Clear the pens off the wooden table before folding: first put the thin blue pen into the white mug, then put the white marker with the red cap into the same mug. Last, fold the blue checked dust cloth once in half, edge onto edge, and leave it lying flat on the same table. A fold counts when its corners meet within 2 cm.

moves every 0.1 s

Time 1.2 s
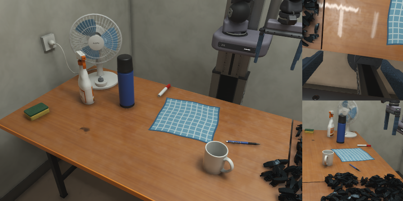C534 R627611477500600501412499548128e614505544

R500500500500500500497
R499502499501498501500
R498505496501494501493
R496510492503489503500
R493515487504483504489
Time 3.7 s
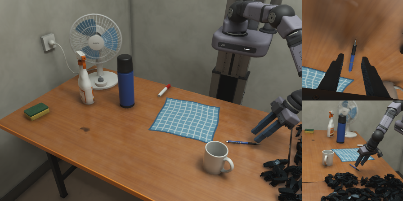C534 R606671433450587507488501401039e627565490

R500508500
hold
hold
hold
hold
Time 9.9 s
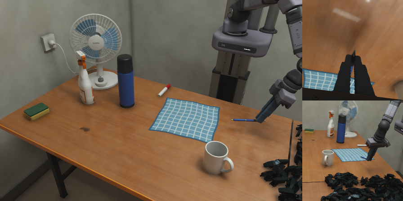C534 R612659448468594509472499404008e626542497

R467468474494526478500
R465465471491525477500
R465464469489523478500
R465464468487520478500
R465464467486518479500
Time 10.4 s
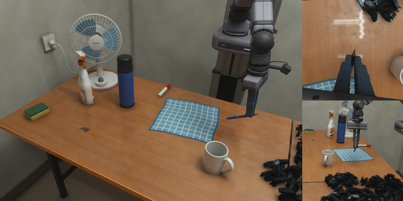C534 R593640431512599495435504424008e600535501

R464464467484516480500
R464465467483515481500
R464471466482513482500
R464478467481511483500
R463487467481511484500
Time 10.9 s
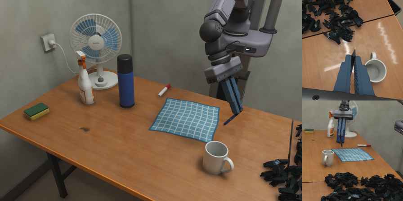C534 R573624412539582458420508441008e581538505

R463493467481510485500
R466498471482509488500
R471500475484507491500
R479500482488505494500
R487500488492504496500
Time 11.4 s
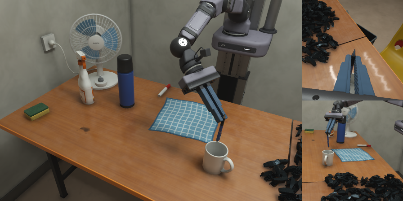C534 R558623399546559433414509450008e568554505

R494500494496502498500
R499501498499501499500
hold
hold
R500506501
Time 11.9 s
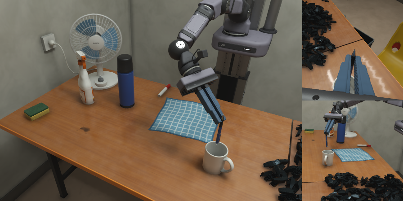C534 R557623398545556431413509451008e567556504

R501514502
R501526503
R501535504
R501538504
R501535504
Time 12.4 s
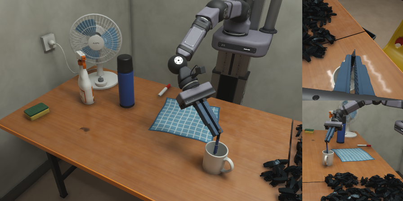C534 R557640400545556431414509451008e566563503

R501529503
R501523502
R501516502
R500509501500500500524
R500504501
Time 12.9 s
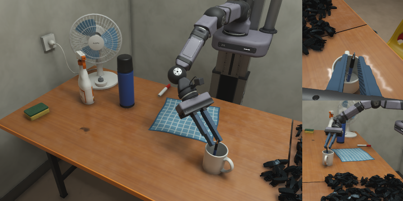C534 R558649401545556431414509451032e565570503

R500501500
hold
hold
hold
R499495502
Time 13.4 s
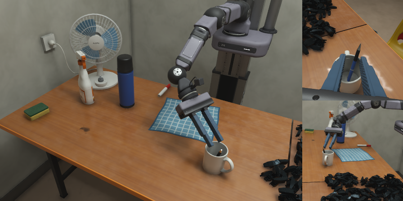C534 R558649401545556431414509451032e565570502

R498489504
R495480507
R494475511501500500500
R491474519504501499500
R489478528507502499500
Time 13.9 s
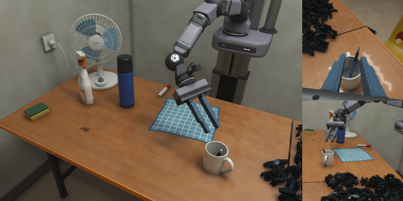C534 R554637408545559432413512453032e564559506

R486488539512503498500
R485499548517505497503
R483508556520507497500
R481514562522509498500
R480517565524510498500
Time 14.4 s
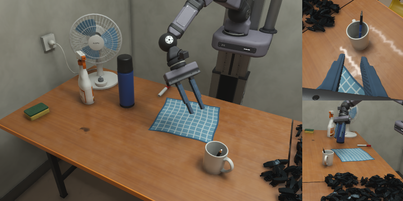C534 R544639437540577450408528471035e563543516

R481517566524510499500
R481517566523510500500
R480517566523511501503
R480516566523511501500
R480516566523511502500
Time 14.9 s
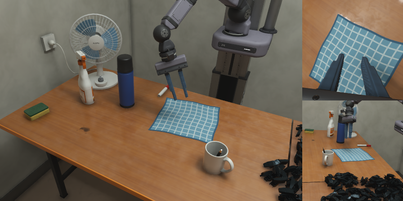C534 R533648473531593479406533504038e561536524

R480516566522512503500
R480515566522512504500
R479514566522512505500
R479514566521511505503
R481515564520511506500
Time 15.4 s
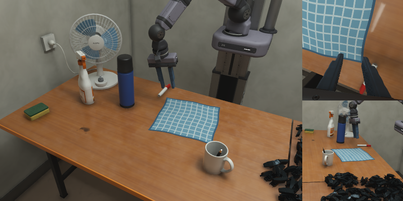C534 R522655509522597510408517535041e557536530

R482516560519511506500
R484519550516508505500
R488522537512506504500
R492524523507504503500
R496523511504502502500
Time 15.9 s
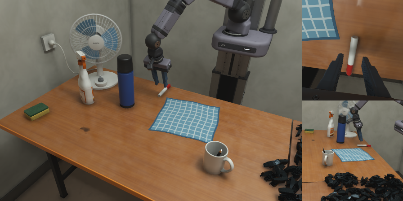C534 R516666529518594528413502549041e551543533

R499518504
R500512501
R499505500
R499502500
hold
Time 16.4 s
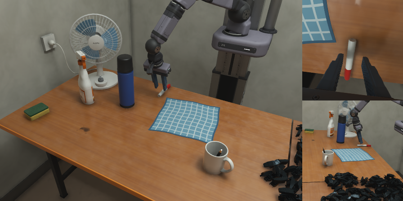C534 R515671530517594529413501549041e549547532

hold
R501502498
R501504496500499500497
R500508494
R500512494500499500500
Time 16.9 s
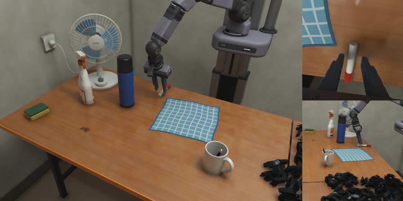C534 R516673528517594530412500548038e549548531

R501514495500499500500
R500513496
R500510498
R500507500
hold
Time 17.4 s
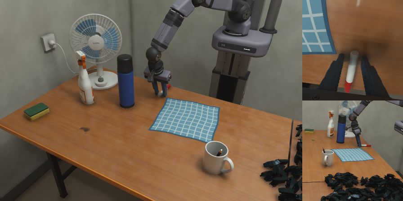C534 R516679527517594530412500548038e548553529

hold
hold
R500501500500500500462
hold
hold
hold
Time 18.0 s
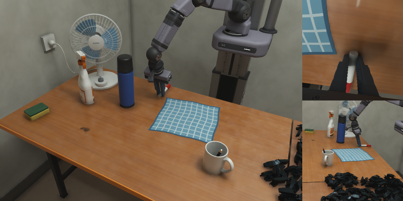C534 R516679527516594530412500547016e548553529

R499500501
R499494501
R500486500
R501475500
R501469500
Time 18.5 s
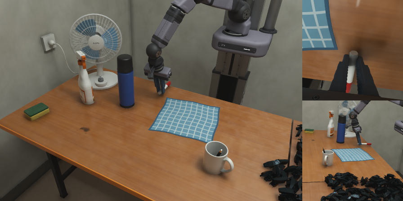C534 R516673527516594530412500548016e549549530

R500479500
hold
hold
R500500500
R500499499
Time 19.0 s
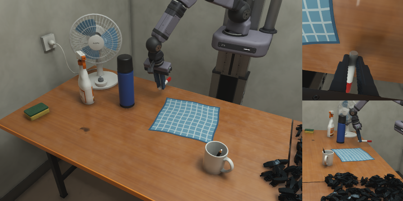C534 R516668527517594530412500548016e551545530

R502498493499499502500
R504496485497497503500
R507491473494496505500
R510487461492495508500
R514484450489494510500
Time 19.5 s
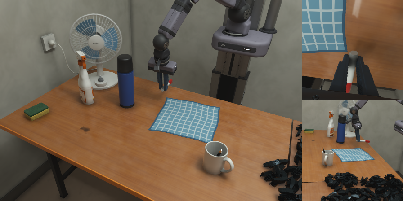C534 R519664516507597523410496543016e557538527

R516482443487494510500
R516480441485494510500
R516480440484494510500
R516480440484495510500
R517479440483495509500
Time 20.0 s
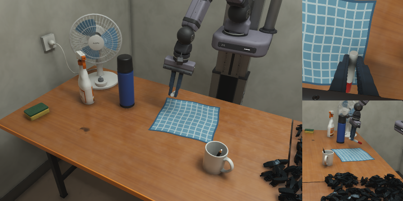C534 R528653483486599495407488534016e573525523

R517479440482495508500
R517479440482496508500
R518478440482496507500
R518478440481496506500
R518478440481497506500
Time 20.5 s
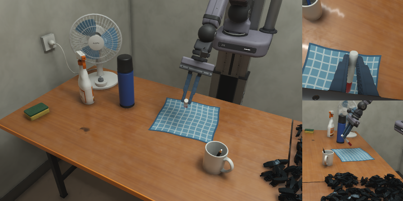C534 R538642450474589461406486531016e584521521

R518477440481497505500
R520476439481497504500
R522476439480498503500
R521477440479498503500
R519477442480498503500
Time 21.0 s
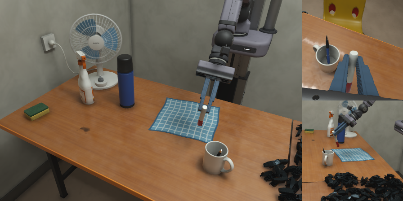C534 R549629418470566431406491532016e590524513

R518478448482498502500
R515481456484498502500
R510487469488499501500
R506492480492499501500
R503495491
